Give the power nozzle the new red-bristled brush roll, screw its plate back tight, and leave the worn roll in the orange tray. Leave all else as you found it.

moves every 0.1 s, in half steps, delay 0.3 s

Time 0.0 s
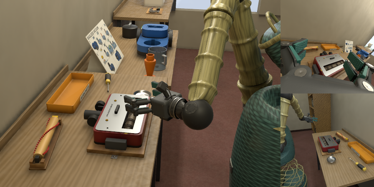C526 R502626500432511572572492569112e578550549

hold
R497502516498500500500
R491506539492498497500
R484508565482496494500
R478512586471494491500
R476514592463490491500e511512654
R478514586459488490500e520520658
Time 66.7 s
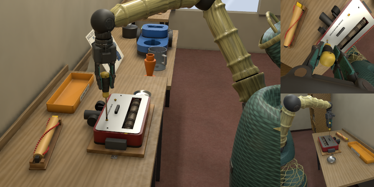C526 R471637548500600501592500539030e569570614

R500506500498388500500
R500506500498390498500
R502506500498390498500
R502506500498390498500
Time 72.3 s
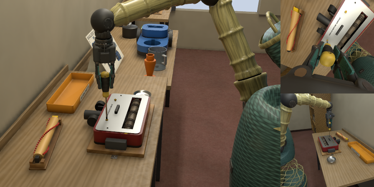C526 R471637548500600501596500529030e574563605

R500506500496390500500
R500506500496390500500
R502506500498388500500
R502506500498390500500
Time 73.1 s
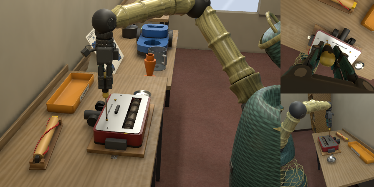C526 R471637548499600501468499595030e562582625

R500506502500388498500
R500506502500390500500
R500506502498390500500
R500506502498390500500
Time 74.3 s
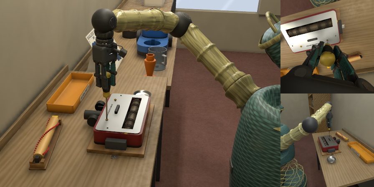C526 R471637548500600500464500407030e547607636

R500506502498466500500
hold
R500506500
hold
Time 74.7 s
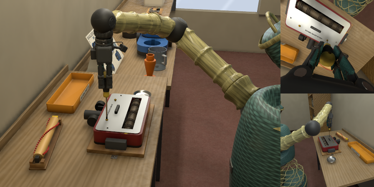C526 R471637548500600500508500400030e545612637

R498500502
R500490502e506486497
R500488500500522500500e521462492
R502490500502554500500e525458492
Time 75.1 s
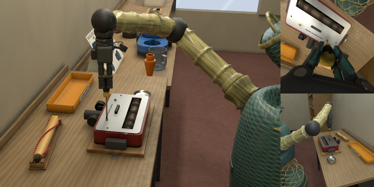C526 R471637548500600500508500400030e545612637

R502496498502572500500
R500500500500584500500
R500498500500598500500
R502496498500606500500
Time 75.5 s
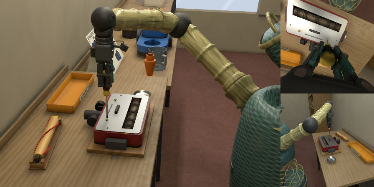C526 R471635548500600500467500405030e549605635

R502498498502608500500
R500500498502608500500
R500498498500608500500
R500498498500608500500
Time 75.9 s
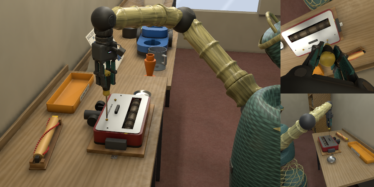C526 R471635548500600500410500457030e553597633

R500498500500610500500
R500498498500604500500
R500498496500596500500
R500500498502592500500e513478487
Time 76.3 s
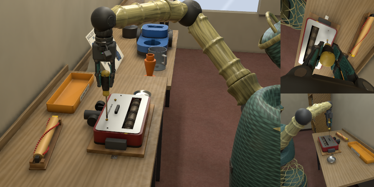C526 R471635548500600500404500527030e559588629

R500500500502596500500
R500500500500604500500
R500498498500612500500
R500498498502614500500
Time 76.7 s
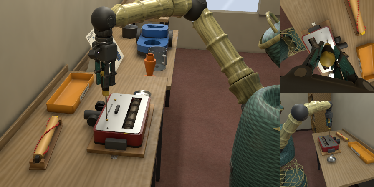C526 R471636548500600500455500589030e562582625

R498498498502614500500
R500498500500612500500
R500498500500614500500
R500498500502614500500
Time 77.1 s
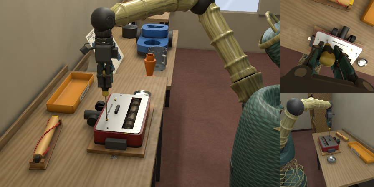C526 R470635548500600500538500592030e569572616

R498500500502614500500
R500502500500612500500
R500508500500580500500
R500512500e501496490
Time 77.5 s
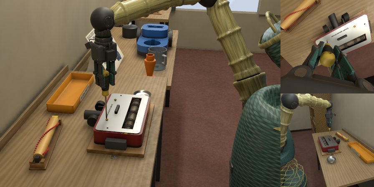C526 R470635548500600500591500541030e575562604

R500512500500488500500e483524537
R500508500500454502500e477536556
R500508500498422502500e473542562
R500508500498396500500
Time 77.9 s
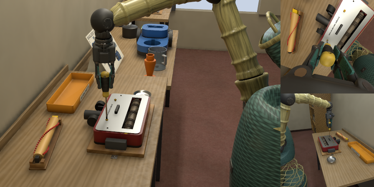C526 R471637548500600501599500512030e576560601

R500508498498382500500
R500506500498378500500
R500506500496380500500
R500506500498382498500
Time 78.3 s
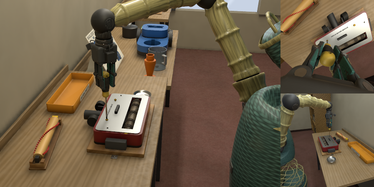C526 R471637548500600501568499573030e570569613

R502506500498384498500
R502506502498384498500
R502506502498384498500
R500506502498386498500
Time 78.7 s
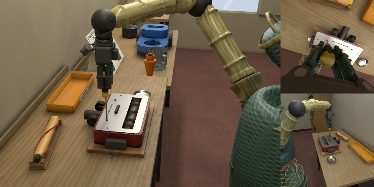C526 R471637548499600501478499597030e564580623

R500506502500390498500
R500506502500390500500
R500506502500388500500
R500506502500390500500
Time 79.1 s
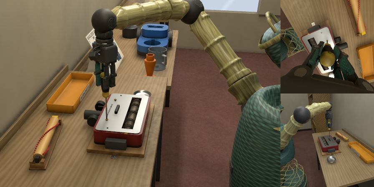C526 R471637548500600500418500558030e558590630

R500506502500390500500
R500506502498390500500
R500506502498388500500
R498506502500390500500
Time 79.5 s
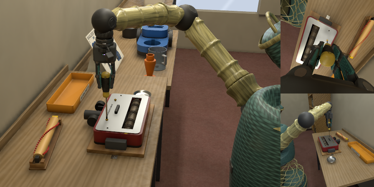C526 R471637548499600500405499470030e553598633

R498506502500390500500
R498506502500390500500
R498506502500390500500
R498506502500406500500
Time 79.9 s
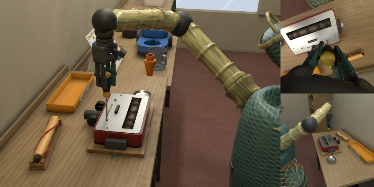C526 R471637548499600500447500415030e548606636

R498506502500446500500
R500506502
hold
hold
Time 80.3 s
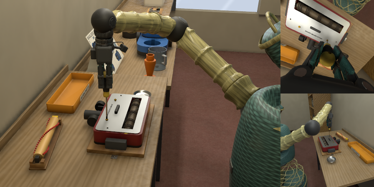C526 R471637548500600500507500400030e545611636

R498496502
R498490500500504500500e511476493
R500488500500530500500e523456490
R502490498502560500500
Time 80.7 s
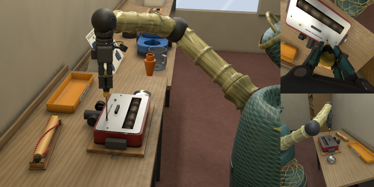C526 R470636548500600500508500400030e545611637

R502496500502576500500
R500500502500588500500
R502500500500602500500
R502498496500606500500
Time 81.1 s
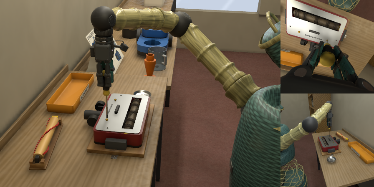C526 R471635548500600500471500404030e549603635

R500498496500608500500
R500498498500610500500
R502498500500608500500
R500498500502608500500
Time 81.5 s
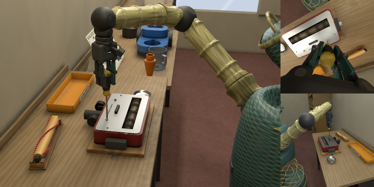C526 R471635548500600500411500454030e554596632

R500498498502608500500
R500498496500602500500
R500498498500594500500e515478487
R500500500500592500500
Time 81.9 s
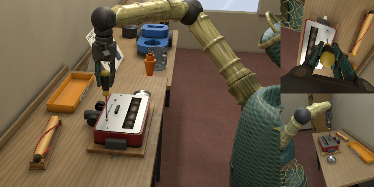C526 R471635548500600500409500542030e559587628

R498502500500598500500
R500498498500608500500
R500496498502612500500
R500498500502614500500
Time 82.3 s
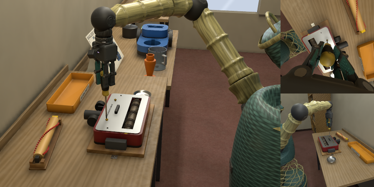C526 R471636548500600500451500587030e564580624

R500500500500614500500
R500498498500614500500
R500498498500614500500
R498498500502614498500
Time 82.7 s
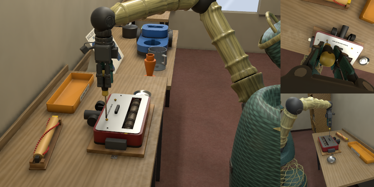C526 R471635548500600500534500594030e570570615

R500500500502614498500
R500504500502606500500
R500508500500566502500e515480465
R500512500500518500500e495506510
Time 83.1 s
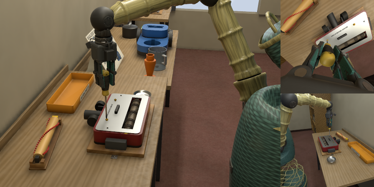C526 R470635548500600500597500526030e576560601

R500512502500476500500e478528546
R498508500500444500500
R500508500498414502500
R500506498498390502500
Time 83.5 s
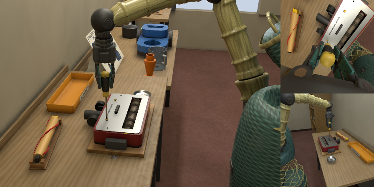C526 R471636548500600501598499520030e576560601

R500506500498380500500
R500506500496380500500
R502506500496382500500
R502506500498382500500
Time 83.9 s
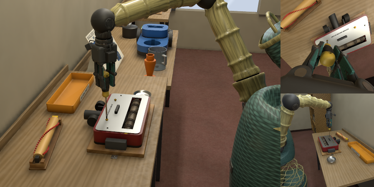C526 R470636548500600501563499578030e570569613

R502506500498384498500
R500506500498384498500
R500506502498384498500
R502506502498384498500
